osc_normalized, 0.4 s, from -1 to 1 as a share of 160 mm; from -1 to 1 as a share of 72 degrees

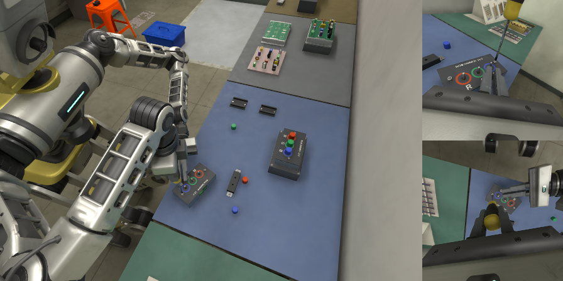R 387 -90 880, 0 0 -100, -31 95 0, 24. L 375 -43 745, 33 -89 -33, -94 -35 0, 6. Base. Camera 561 -324 1382, -17 56 -81, 97 23 -4

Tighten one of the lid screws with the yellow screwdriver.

[0.001, -0.001, -0.051, 0.003, -0.001, -0.340, 1.00, 0.000, 0.000, 0.000, 0.000, 0.000, 0.000, 0.85, 0.000, 0.000, 0.000]
